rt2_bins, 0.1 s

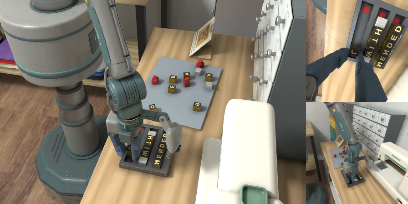R 363 -486 806, 0 0 -100, 99 -17 0, 23. Camera 489 -1059 1581, -8 71 -70, 100 9 -2

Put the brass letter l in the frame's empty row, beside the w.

0 128 128 126 128 128 128 255
